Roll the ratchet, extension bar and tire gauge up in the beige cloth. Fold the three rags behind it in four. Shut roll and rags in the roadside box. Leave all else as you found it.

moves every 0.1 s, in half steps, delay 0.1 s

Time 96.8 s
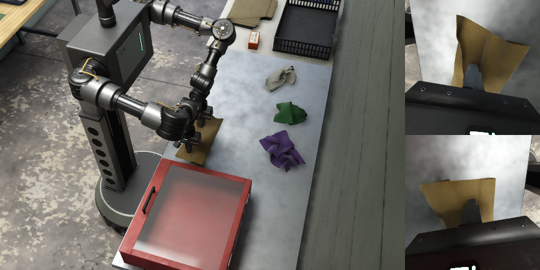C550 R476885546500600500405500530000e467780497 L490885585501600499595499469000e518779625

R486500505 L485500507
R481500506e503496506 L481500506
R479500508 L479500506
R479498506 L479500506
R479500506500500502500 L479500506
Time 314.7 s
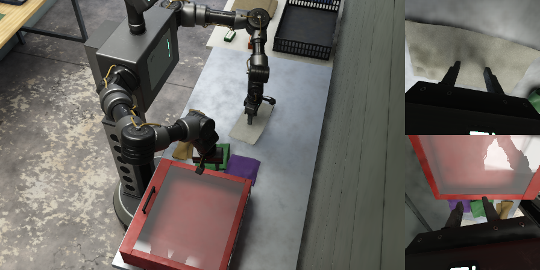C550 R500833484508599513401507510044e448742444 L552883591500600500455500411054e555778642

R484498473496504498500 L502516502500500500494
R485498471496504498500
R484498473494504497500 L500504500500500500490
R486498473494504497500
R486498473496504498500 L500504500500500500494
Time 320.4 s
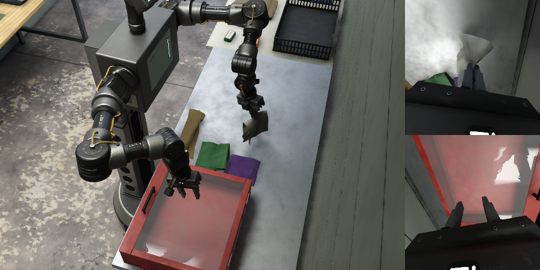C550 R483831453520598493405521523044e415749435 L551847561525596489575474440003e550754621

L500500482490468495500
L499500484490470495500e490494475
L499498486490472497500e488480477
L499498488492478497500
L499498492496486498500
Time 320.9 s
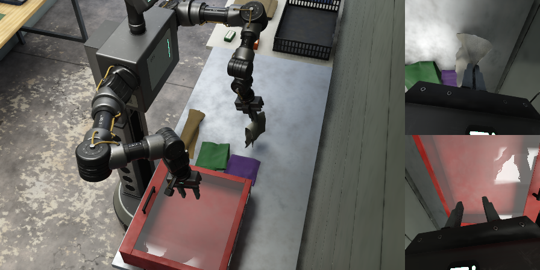C550 R483831453520598493405521523044e415749435 L551846557531594489588467465003e547753615

hold
L502500500498498500500
hold
hold
hold
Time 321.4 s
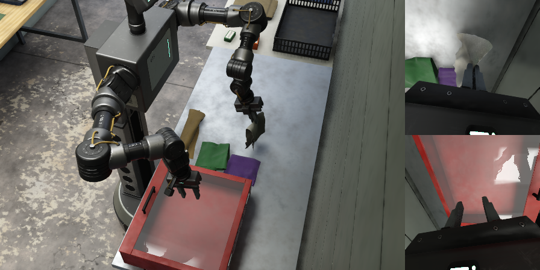C550 R483831453520598493405521523044e415749435 L551847556532594488589466469003e547753614

hold
hold
hold
hold
hold
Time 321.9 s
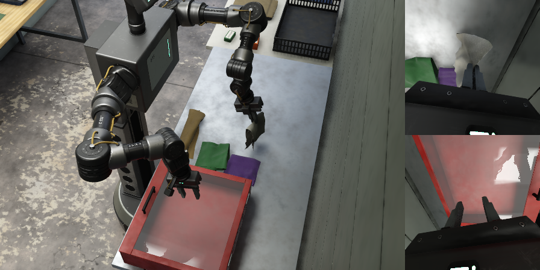C550 R483831453520598493405521523044e415749435 L551847556532594488589466469003e547753614

hold
hold
hold
hold
hold
hold
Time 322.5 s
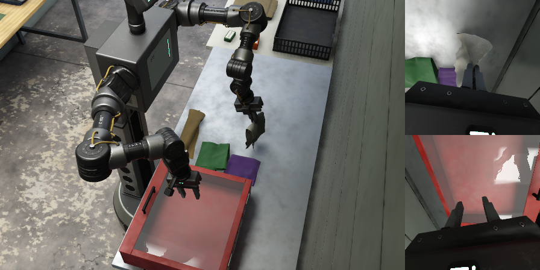C550 R483831453520598493405521523044e415749435 L551847556532594488589466469003e547753614

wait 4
L572502478492498495500
L622518463485498489500e512530519
L532584497486498481500e510566505
L406644536488500473500e497608468
L372642543489500471500e479620444
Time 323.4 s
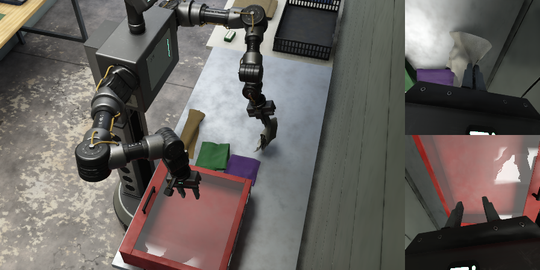C550 R483831453520598493405521524044e415749435 L563854552539591483587458473003e548760615

L405602528488498473500e464602433
L444568515492498475500e461582438
L465546509492500477500e459566444
L479530508494500479500e462554452
L483522507495498484500
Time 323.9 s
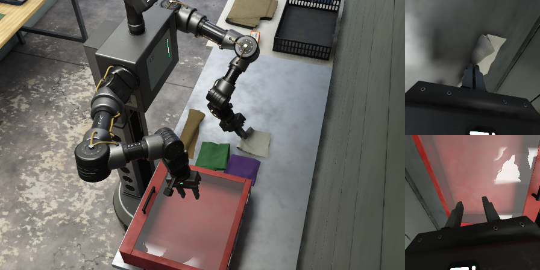C550 R483831453520598494405521524044e415749435 L541879560559577475574437478003e540785601

hold
hold
L500500502
hold
L500500500500502500510
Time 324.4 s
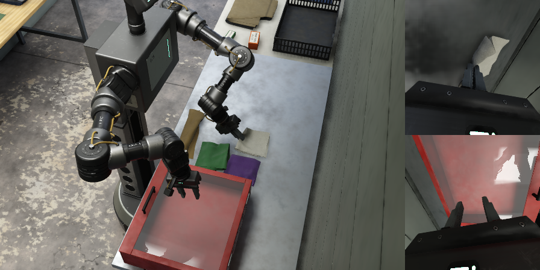C550 R483831453520598493405521523044e415749435 L539882560564572474569431480003e536791596

L500498500500500500506
L500496502500500500515
L502496504500500502500
L503496506
L505496514500500504500
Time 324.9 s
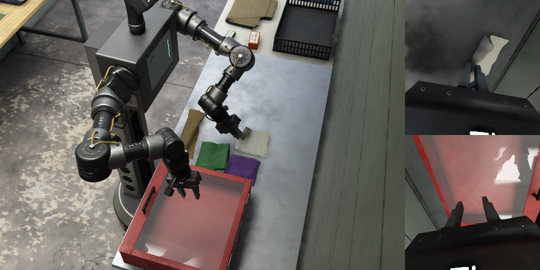C550 R483831453520598494405521523044e415749435 L539882561564572474570431480018e536790596

L504498520497500506500
L502498526497500508500
L497500530497500508500
L493500532497500506500
L491500531497502506500
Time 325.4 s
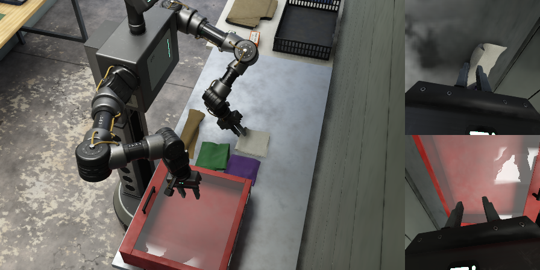C550 R483831453520598493405521523044e415749435 L540881566560575473573435481018e541788603

L485500531497502506500e510496519
L479498528495500506500e503496506
L476494526495500506500e497488490
L474488526497502506503e494476479
L479474530503504510500e506458501
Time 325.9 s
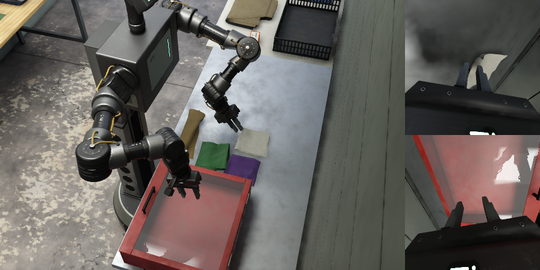C550 R483831453520598493405521523044e415749435 L535881574556577470577438482018e543787606

L485460539511508513504e527448535
L498448550515512517500e544436588
L505446555516516520500e550430619
L505466537509512513500e532456587
L501486512503506506500e512484541
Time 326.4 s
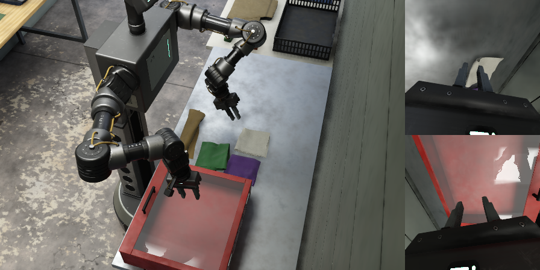C550 R483831453520598494405521524044e415749435 L533870585543586473581450471022e550773619

Le501496510
hold
hold
hold
R502490504e502488500 L500492504e500492502
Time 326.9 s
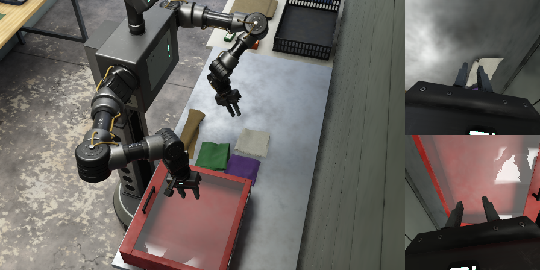C550 R483831453520598494405521524044e415749435 L533868586540588473582453468022e552771624

R500476502e502472500 L500476502e500478502
R500460500e502458500 L500460500e500462502
R498450498e500452502 L498450500e500450500
R498440500e500448502 L500442500e500440498
R500440502e500448502 L500440500e500440498
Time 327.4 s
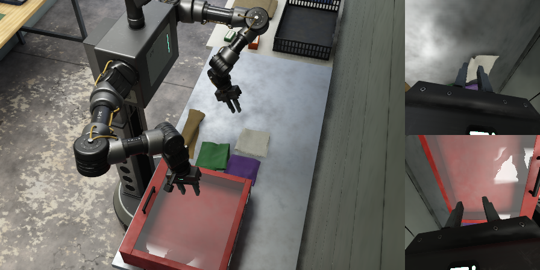C550 R483823453520598493405521523044e415741435 L533861586540588473582453468022e552763624

R500448502e502450500 L500448502e500448500
R500454500e502452500 L500454500e500454500
R500454500e502454500 L500454500e500454500
R500460500e502456500 L500458500e500460502
R500474500e504464500 L500472500e502474504
